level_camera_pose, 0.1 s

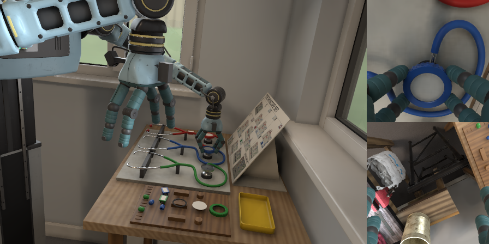R -58 188 521, 0 100 0, 55 0 84, 112, tips 19 -66 131, 19 66 131, -19 66 131, -19 -66 131. L 148 480 1149, 0 100 0, 99 0 12, 39, tips 19 27 130, 19 -29 131, -19 -28 131, -19 27 131. Base. Camera 522, 3 31 95, 100 -9 0
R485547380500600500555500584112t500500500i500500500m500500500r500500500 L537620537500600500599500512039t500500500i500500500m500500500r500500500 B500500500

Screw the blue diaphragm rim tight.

L537620537500600500587500451025t500491498i500517495m500516496r500483495
